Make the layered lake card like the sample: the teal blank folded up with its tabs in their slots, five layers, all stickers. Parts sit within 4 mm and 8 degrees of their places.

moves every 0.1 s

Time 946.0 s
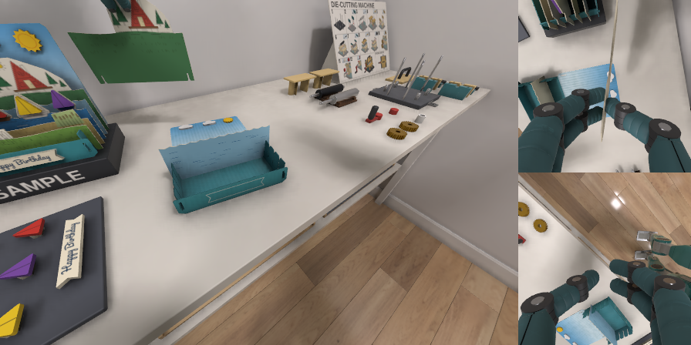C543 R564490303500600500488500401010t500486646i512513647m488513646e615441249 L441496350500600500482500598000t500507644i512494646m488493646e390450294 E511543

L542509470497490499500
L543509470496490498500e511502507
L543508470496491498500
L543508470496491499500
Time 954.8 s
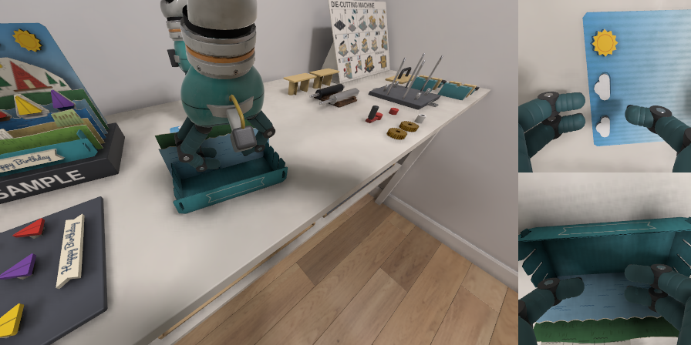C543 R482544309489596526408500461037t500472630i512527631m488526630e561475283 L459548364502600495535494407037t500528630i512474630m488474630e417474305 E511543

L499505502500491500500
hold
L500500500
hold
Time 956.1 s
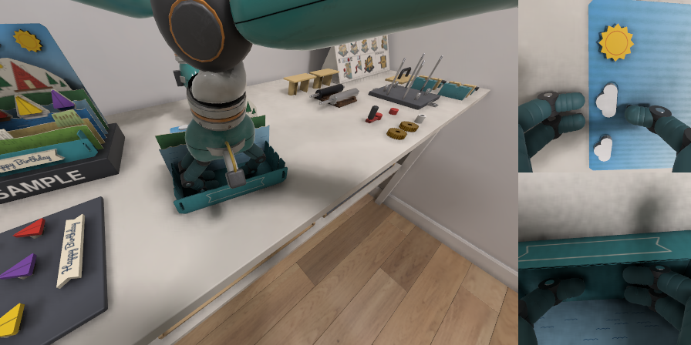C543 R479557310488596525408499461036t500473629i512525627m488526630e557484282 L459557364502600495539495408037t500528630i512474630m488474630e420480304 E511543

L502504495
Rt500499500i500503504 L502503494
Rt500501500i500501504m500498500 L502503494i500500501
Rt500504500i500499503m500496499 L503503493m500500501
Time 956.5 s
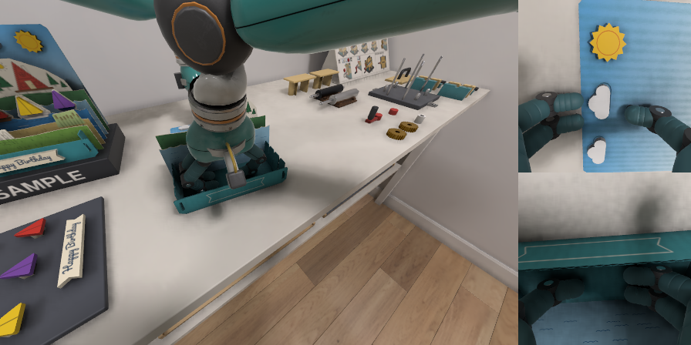C543 R479558310488596525408499461036t500472628i512525626m488526630e557484282 L459557362502600496540495408039t500528630i512472630m488472630e418480304 E511543

Rt500505499i500498503m500495498 L503502493
Rt500504500m500497499 L502500494495500498500m500503501
R503508500i500499504m500499500 L501498497490500497500i500505500
Rt500500502i500500505m500502501 L501497498489500496500i500506500m500506500
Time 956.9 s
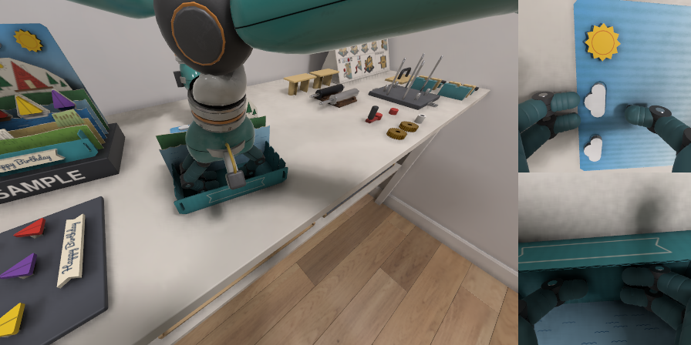C543 R478558310488596524408499461030t500476627i512523625m488522629e557484282 L460556361504599490540489409042t500528630i512469632m488469631e420480304 E511543

Rt500499502i500501505 L502497497490500496500i500507499m500507499
R503508500501500499500t500498502m500502501 L502497496i500508499m500508499
Ri500502505m500502501 L503496496i500509498
R503508501 L502495497m500507498
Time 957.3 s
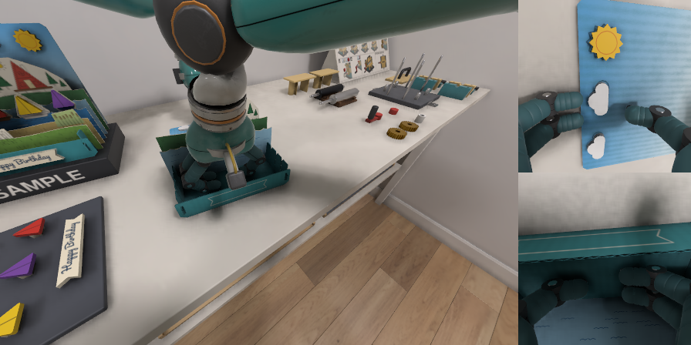C543 R479558309488596524408499460029t500476627i512521625m488524630e557484282 L460555360507598482539480410038t500528630i512473632m488473632e424480305 E511543

Rt500497502i500505505 L501493498i500506498m500506498
L501486497i500505498
Rm500501500 L502476496i500504498m500503498e489484501
L503472495i500503498e488482501
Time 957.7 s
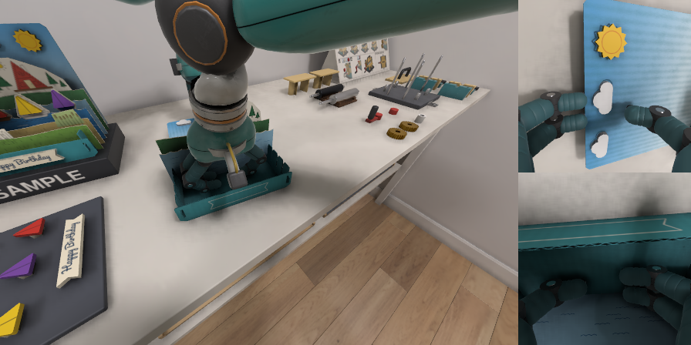C543 R479558310488596525408499460031t500475627i512521626m488525631e558484282 L460549359507598482539480410035t500528630i512476631m488476631e421477305 E511543

L504472493i500502498e487484500
Ri500505505 L505473491m500501499e487486500
L505474490i500501499m500500499e487486499
L506475488e488486499
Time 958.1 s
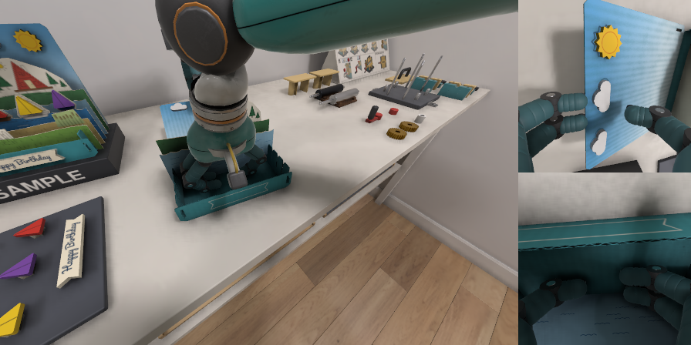C543 R479558310488596525408499460032t500475627i512521626m488526631e558484282 L462537356508598482539480410034t500528630i512477629m488476629e415470305 E511543

L505475487i500498501m500498501
L506476486i500497502
L507478485m500498502
L507480484m500498501
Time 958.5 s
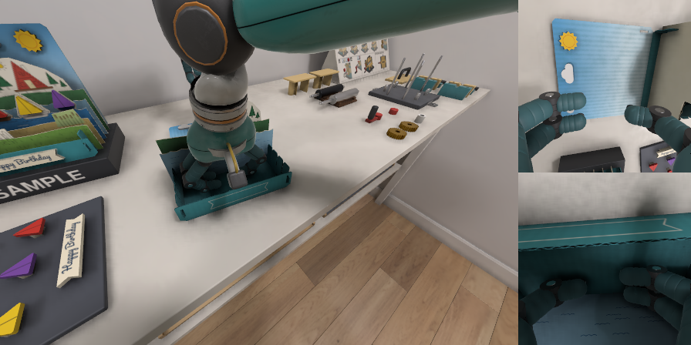C543 R479558310488596525408499460032t500475627i512521626m488526631e558484282 L465527349508598482539480410036t500528630i512475631m488475630e410465304 E511543

L508481482i500499500
L508483481
L508485480
L509486479
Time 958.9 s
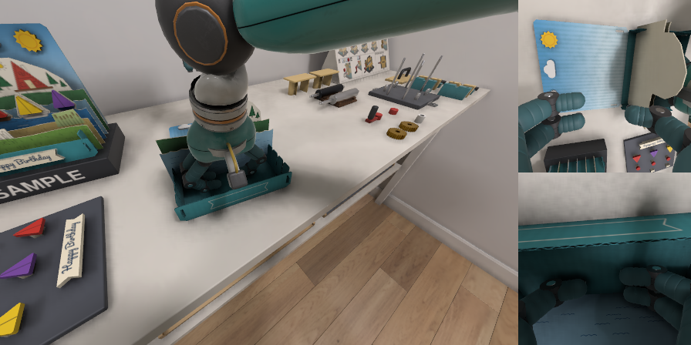C543 R479558310488596525408499460032t500475627i512521626m488526631e558484282 L469519341508598482539480410037t500528630i512474631m488473631e406461303 E511543

L509488480499501499500t500499500
L507495486495500498500t500496499i500502499m500503499
L504502493491500496500t500496500i500503500m500504500
L504503493489500495500t500497499i500503499m500503499
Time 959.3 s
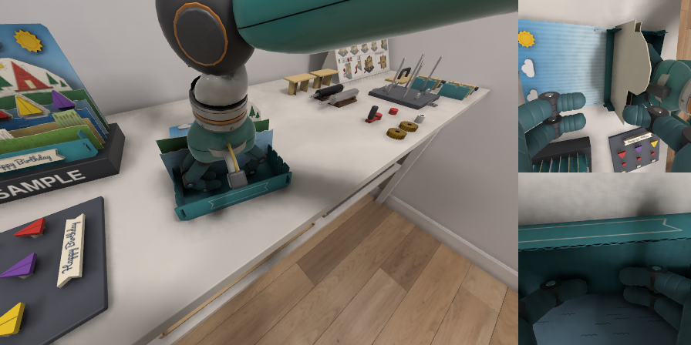C543 R479558310488596525408499460032t500475627i512521626m488526631e558484282 L472516334511596475538473412033t500525629i512475630m488475630e405461303 E511543

L505499490489500496500t500491496i500508497m500508497
L503498492t500500499i500501500m500502500
L501500497498500499500t500495498i500506498m500506498
Lt500503503i500499502m500498502
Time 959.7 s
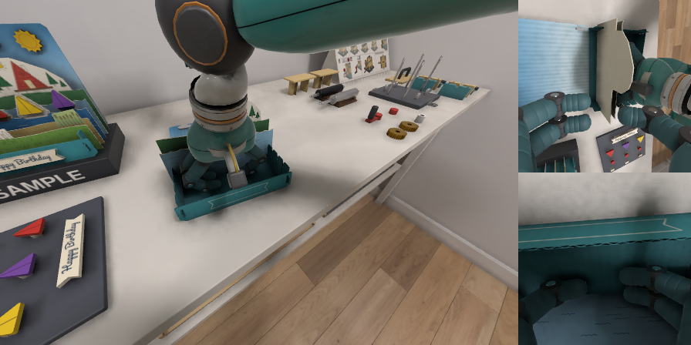C543 R479558310488596525408499460032t500475627i512521626m488526631e558484282 L473515330514593466537463415024t500521627i512480629m488480629e406463303 E511543

Lt500502502
hold
hold
L499501501i500499500
L499502502
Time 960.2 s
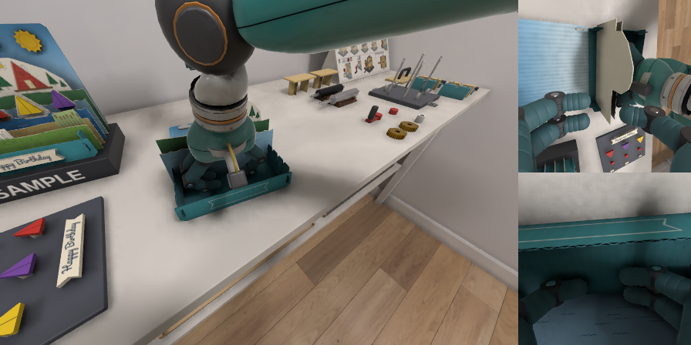C543 R479558310488596525408499460032t500475627i512521626m488526631e558484282 L473515330515593466537463415027t500523629i512479631m488478631e406463303 E511543

hold
hold
hold
L495511511503500501500t500505500i500495500m500495500
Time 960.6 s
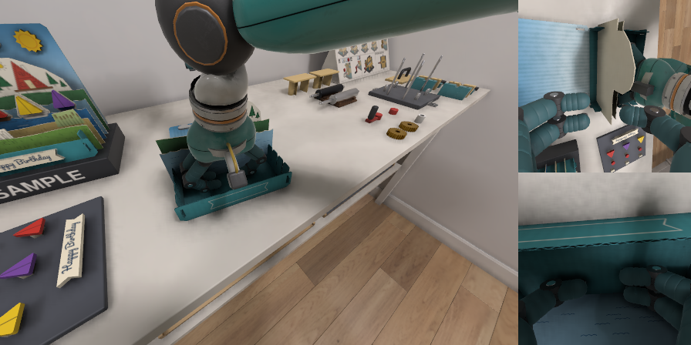C543 R479558310488596525408499460032t500475627i512521626m488526631e558484282 L473516331515593467537464415028t500523629i512478630m488478631e406463303 E511543

L490523523506500503500e504503501
L487531530507500504500
L487532534509500503500
L486534534509500504500
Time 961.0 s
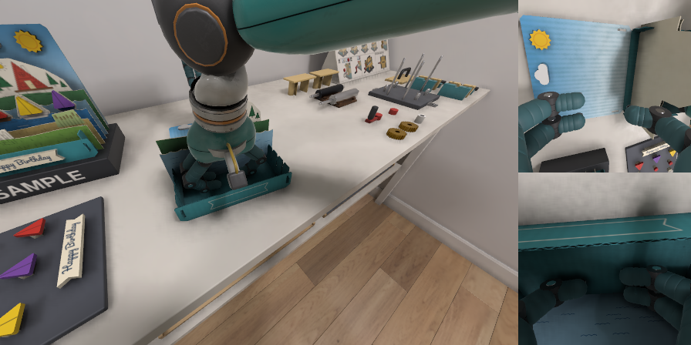C543 R479558310488596525408499460032t500475627i512521626m488526631e558484282 L467530345510597478539476411037t500528629i512474631m488474631e408466303 E511543

L486534534510500504500
L486533533510500504500
L486532532509500504500
L488529529508500503500
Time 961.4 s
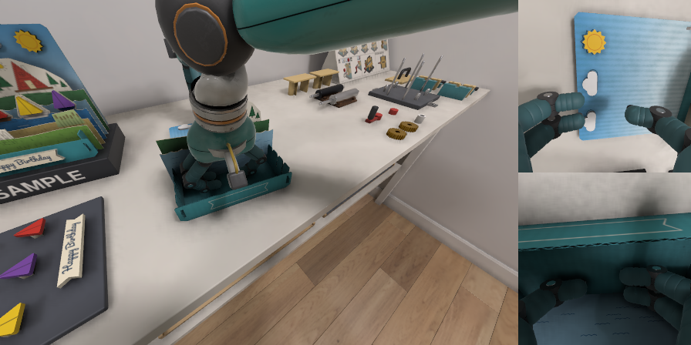C543 R479558310488596525408499460032t500475627i512521626m488526631e558484282 L461544359504599490540490409037t500528629i512473631m488474631e414472304 E511543

L490523523507500502500
L495513513504500502500
hold
hold
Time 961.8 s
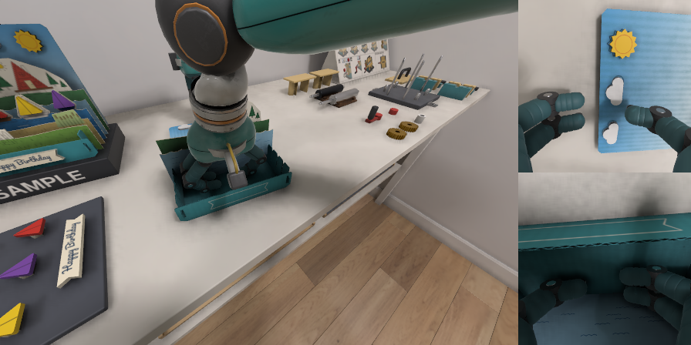C543 R479558310488596525408499460032t500475627i512521626m488526631e558484282 L459548363501600495540495408037t500528629i512473631m488474631e417475305 E511543

hold
R502509500 L500509498500499499500
R502510500 L501517496
L502518496
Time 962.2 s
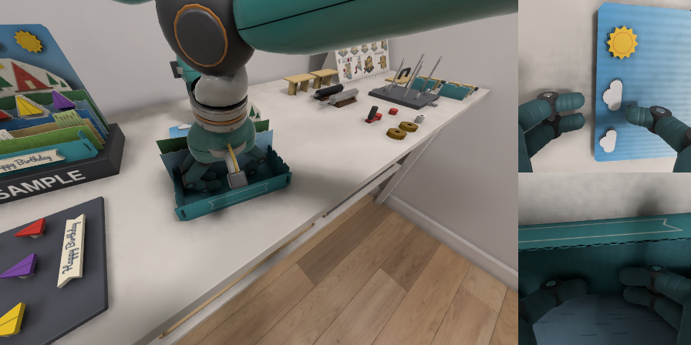C543 R479558310488596525408499460032t500475627i512521625m488526631e558484282 L459553362502600495540495409037t500528629i512473631m488474631e416477304 E511543

L502515497500499500500e500504500
Re498501500 L501513498e501503500
L501511499
L501506498
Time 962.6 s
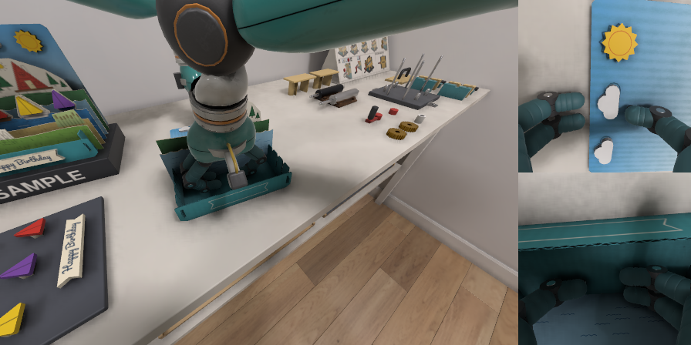C543 R479558310488596525408499460032t500475627i512521625m488526631e557483282 L460557361502600496541495409037t500528629i512473630m488474630e417479304 E511543

L502504496
L502503494
L503503493
L502503494
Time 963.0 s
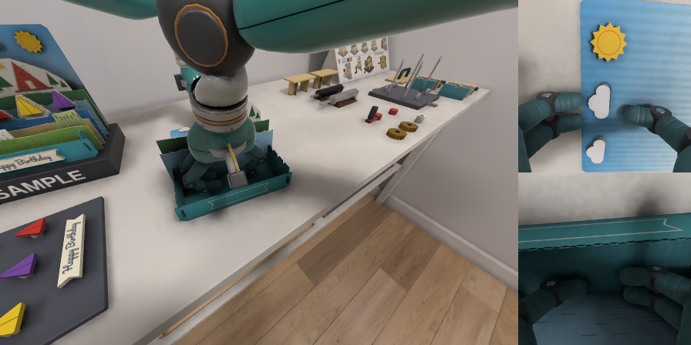C543 R479558310488596525408499460032t500475627i512521625m488526631e557483282 L461557359502600496541496409039t500528629i512472631m488472630e415479304 E511543

L502503494498500499500
L502500495494500497500i500502500
L502498496491500496500i500504500m500504500
L501497497490500496500i500506499m500506499
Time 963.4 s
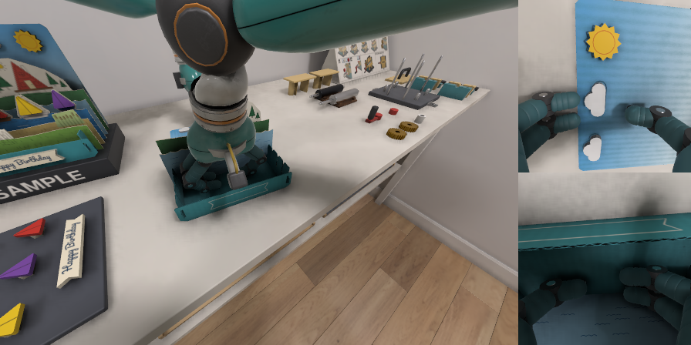C543 R479558310488596524408499460032t500475627i512521625m488526631e557483282 L461556358506599489541487410042t500528629i512469632m488469632e416479304 E511543

R502510500 L502497497490500496500m500507499
L502497496i500508498m500508498
L503497495i500509497m500509498
L503497495i500510497m500510497
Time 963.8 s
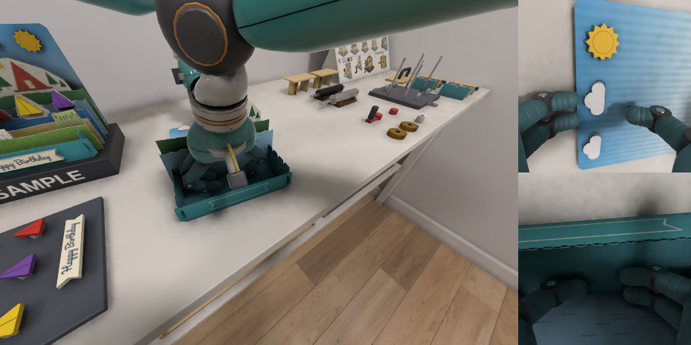C543 R479558309488596524408499460032t500475627i512521625m488526631e557483282 L461554358508598483541481411042t500528629i512469632m488469632e420479304 E511543

L503496495i500511496m500511497
L503487495i500510496m500511497
L504478494i500510496
L504474491i500511496m500511497
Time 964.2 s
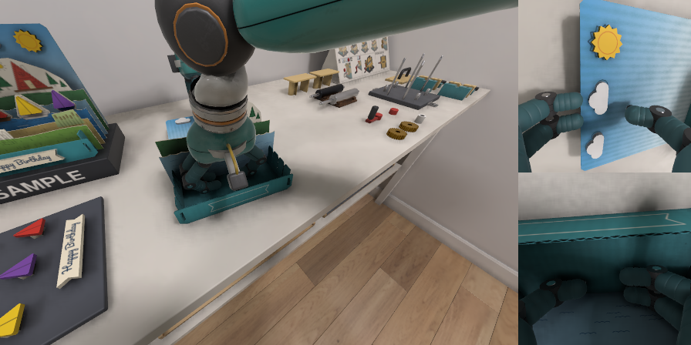C543 R479558309488596524408499460032t500475627i512521625m488526631e558483282 L461547357508598483541481411039t500528629i512472631m488472631e417476304 E511543

L505474489m500510497
L506475487e489485500
L507476485e489485499
L508478483e489487499
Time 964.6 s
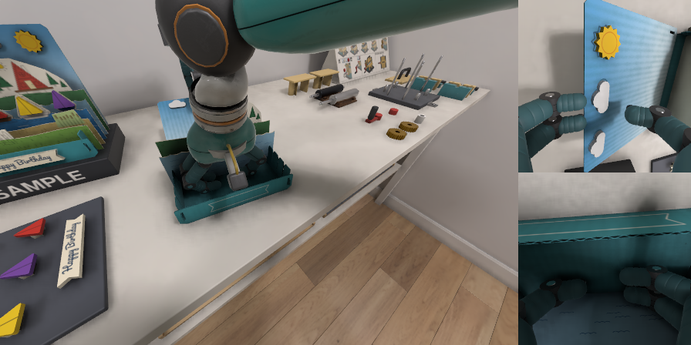C543 R479558309488596525408499460032t500475627i512521625m488526631e558483282 L463535353509598483541481411035t500528629i512476629m488476629e412470304 E511543

L508479482i500506499
L508481481m500505500
L509481480i500503500m500504501
L509483479i500502501m500502502
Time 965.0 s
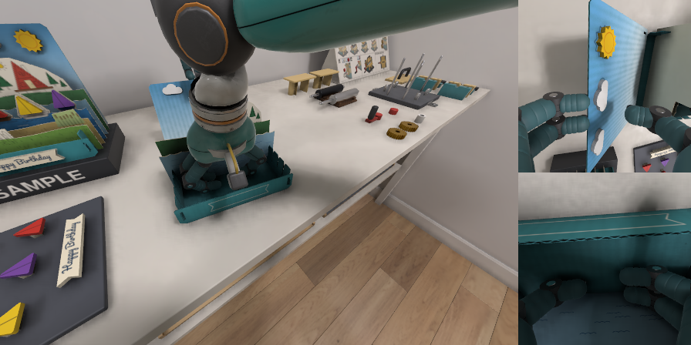C543 R479558309488596525408499460032t500475627i512521625m488526631e558483282 L466525346509598483541481411032t500528629i512479628m488479628e408464303 E511543

L510484479i500500502m500501503
L510485478i500499502m500499503
L510486477i500498502m500498503
L510488477i500497501m500498502
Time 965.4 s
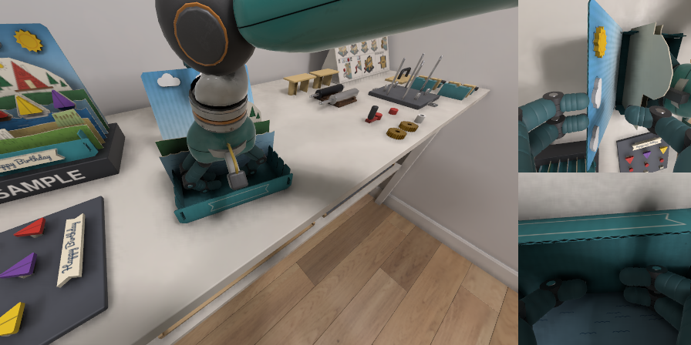C543 R479558310488596525408499460032t500475627i512521625m488526631e558483282 L470517337509598482541480411033t500528629i512478630m488477630e405461302 E511543

L510491479498501499500t500497500i500499501m500500502
L507497486494501498500m500500502
L503502494491500496500t500498500m500501500
L503502493489500495500t500497499i500502499m500503498
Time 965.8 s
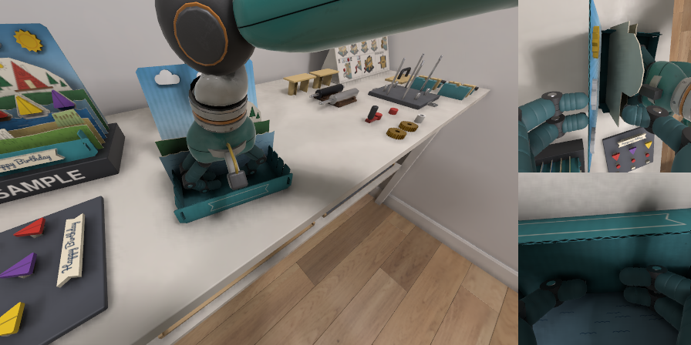C543 R479558310488596525408499460032t500475627i512521625m488526631e557483282 L473516331513596474539471413031t500525629i512477631m488477631e404461302 E511543

L505499490490500495500t500496499i500503499
L504499492493500497500t500495498i500504498m500504498
Lt500496499
Lt500501501i500499501m500499501
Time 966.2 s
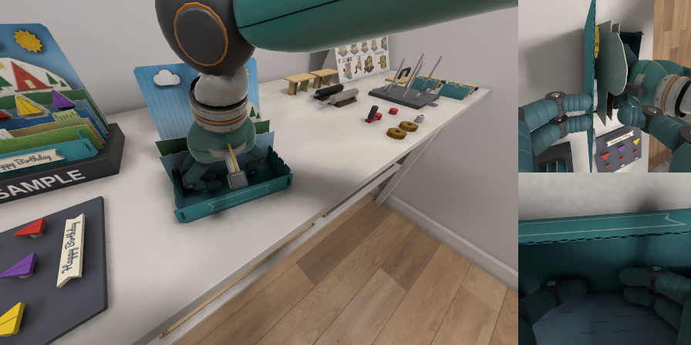C543 R479558310488596525408499460032t500475627i512521625m488526631e557483282 L474515328516593466538462415023t500520628i512480629m488480630e404463302 E511543

hold
L500501500t500498501i500503501m500503501
L502501493500501500500t500496500
R502509501 L505501486t500495500i500505500m500505500
L506501484t500496500i500504500m500504500
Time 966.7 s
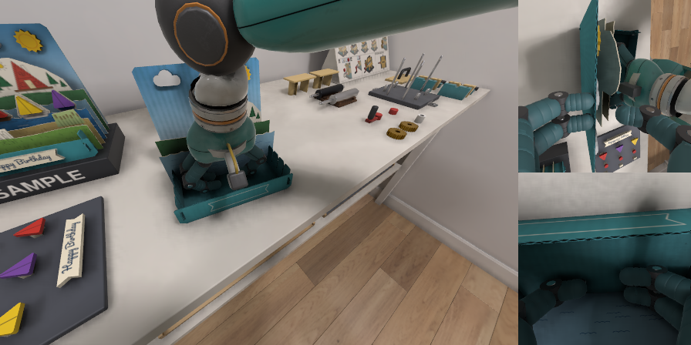C543 R479558310488596525408499460032t500475627i512521625m488526631e558483282 L476515324516593466537463415019t500518629i512482630m488483631e404463302 E511543

L506501486t500500499i500501499m500501499e498497499
L504501490t500496497i500505497m500505497
L503501495t500491494i500509495m500509495
L501502497t500490494m500510495
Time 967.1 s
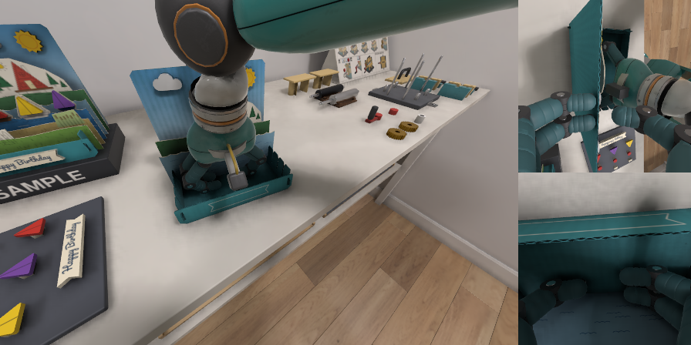C543 R479558309488596525408499460032t500475627i512521625m488526630e557483282 L477515320516593467537463415012t500513626i512485629m488485629e403462301 E511543

L501501498t500492497i500510496m500511496
L500501501t500497500i500507498m500508498
R502509501 L498500504t500509506i500497503m500497503
R502502501 L499494503t500511508i500495504m500496503
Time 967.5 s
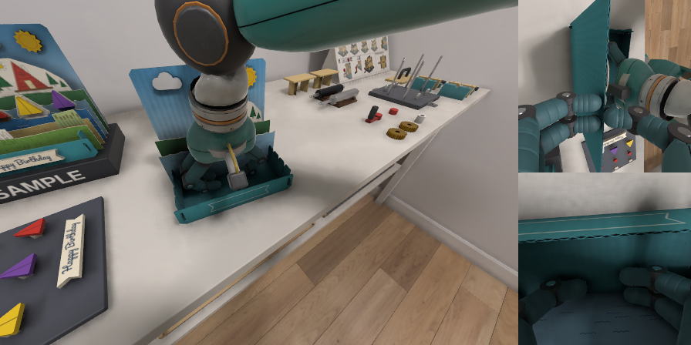C543 R479558309488596525408499460032t500475627i512521625m488526630e558483282 L477516321516593466537463415003t500509625i512489629m488488629e403462301 E511543

R501494501 L500487501t500509506m500495502
R500489501 L499479502t500503502i500498501m500498501
R500488500i500503502 L498476503t500499499i500500499m500500499
R500493499 L499484502i500501499
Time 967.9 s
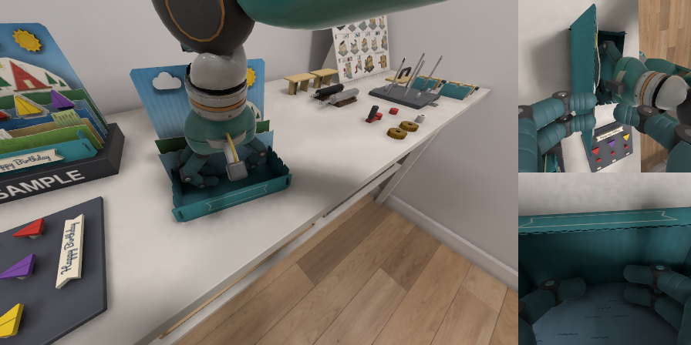C543 R479554310489596525408500460036t500473629i512526630m488526631e558481282 L477507322516593466537463415015t500517630i512485631m488485631e403458301 E511543

Rt500499500
R500501500
hold
hold
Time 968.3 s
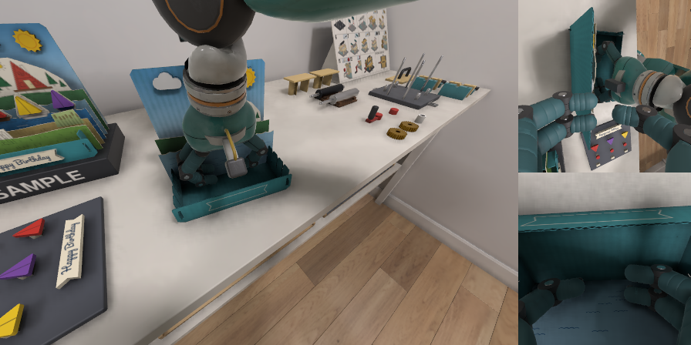C543 R479553309489596525408500461037t500472629i512527631m488526631e558480282 L477506322516593466537462415014t500516629i512485631m488485630e403458301 E511543

hold
hold
R500502499 L500502499
hold
hold
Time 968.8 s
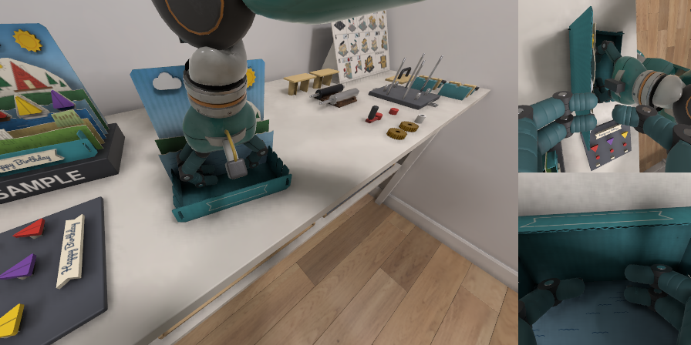C543 R479553309489596525408500461037t500472629i512527631m488526631e558480282 L477506321516593466537462415014t500516629i512485631m488485630e403458301 E511543

hold
R505485500 L498494493503511497500
R512469499499500500500 L496488486506522493500
R523463498498500499500 L495484481507528491500
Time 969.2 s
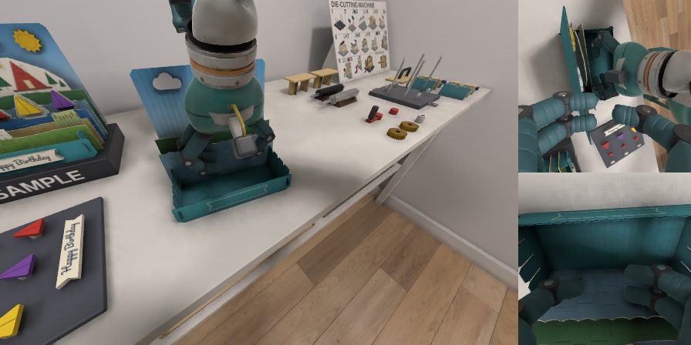C543 R483544309489596525408500461037t500472629i512527631m488526631e561477283 L476502317515594468516466407014t500516629i512485631m488485630e401457300 E511543

R533466497496500498500 L494485478507531491500
R539468498496500498500 L495485478508532491500e488493494
R541471497496500499500 L495485479508532491500
R542472496496500498500 L496485478507533491500
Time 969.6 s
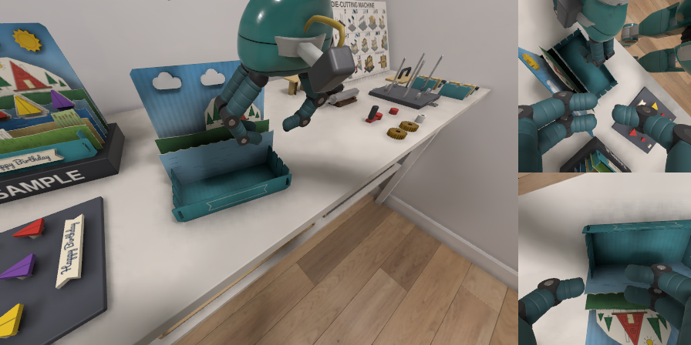C543 R500531308491598519408499461037t500472629i512527631m488526631e576467280 L473495308514595473465479409014t500516629i512485631m488485630e396454298 E511543

R542472497496500498500 L499487476507533491500
R542473497495500498500e533478485 L502489476507533492500
R542473497495500498500 L506491476507533492500
R542472497496500498500 L512495477507534493500
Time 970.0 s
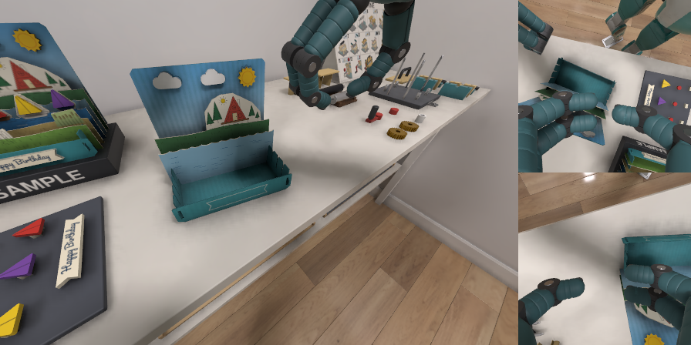C543 R519518307494599513408500460037t500472629i512527631m488526631e591458274 L475491298513596477423495436014t500516629i512485631m488485630e395454297 E511543

R542472497496500498500 L516501479507534493500
R542472497496500499500 L517509484507533493500
R542473497496500499500 L517516489507533493500
R542473497495500498500 L516520493507533494500e516514507
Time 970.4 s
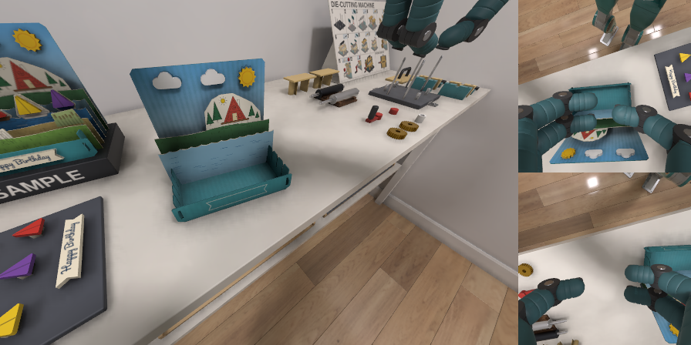C543 R538506305496600508408499460037t500472629i512527631m488526631e604451264 L482495291512597481402509482014t500516629i512485631m488485630e401459301 E511543

R542472497495500498500 L515522496507534495500e515514506
R542472497496500498500 L513523498507534495500
R541473497496500498500 L512524499507534495500
R538475497496500498500 L512525500507534495500
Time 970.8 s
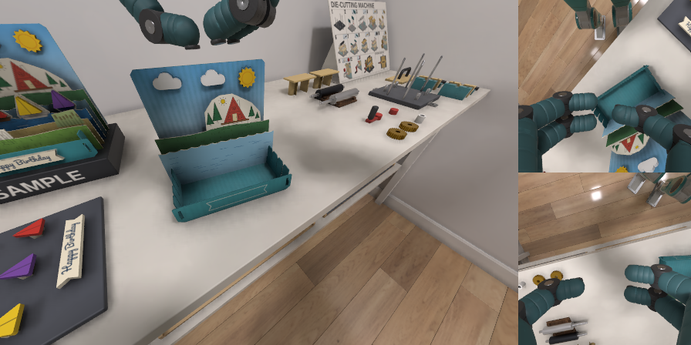C543 R556494304499600502408499460037t500472629i512527631m488526631e612445254 L488506290511598485407515534014t500516629i512485631m488485630e407466303 E511543

R533478498497500498500 L511525501507534496500
R520487499e505492490 L511525502507534496500
Re502496496 L511524502506534496500
L511524501506534497500
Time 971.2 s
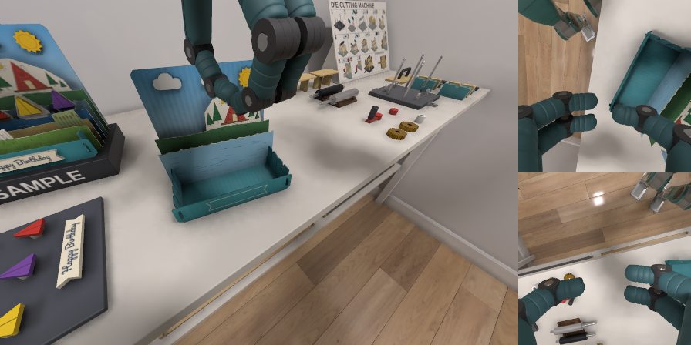C543 R563489303500600500408500461037t500472629i512527631m488526631e614442249 L493517291510599489437515577014t500516629i512485631m488485630e412473304 E511543

L511524501507534497500
R500500500500500500500 L511524502507534497500
L511525501507534498500
L511525501507534499500
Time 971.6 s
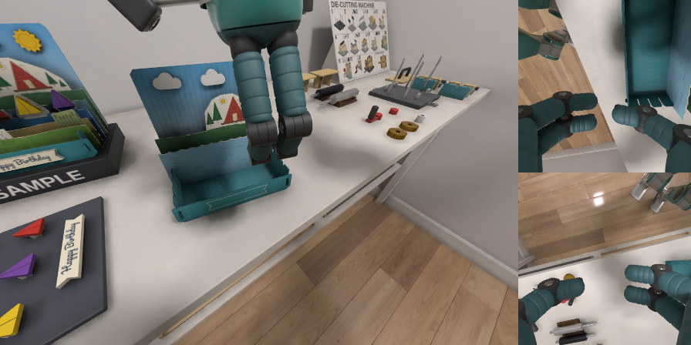C543 R563489303500600500408500460037t500472629i512527631m488526631e614442250 L498528292509599494484507599014t500516629i512485631m488485630e417479304 E511543

L511524501506534499500
L510522501505532499500
L509519501505528499500
L505512501503516499500
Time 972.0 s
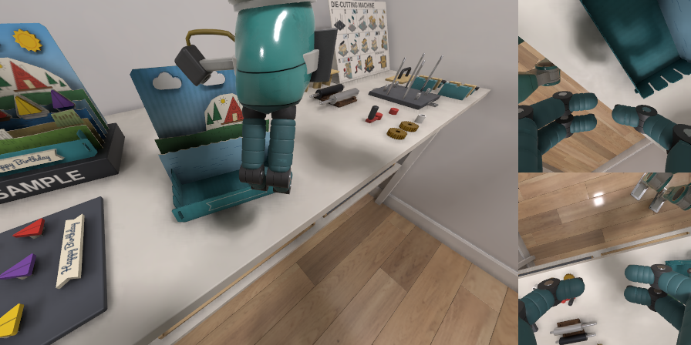C543 R563489303500600500408500461037t500472629i512527631m488526631e614442250 L502537292508600498528500596014t500516629i512485631m488485630e422482304 E511543

L501504500501505500500
hold
hold
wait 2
L500499500
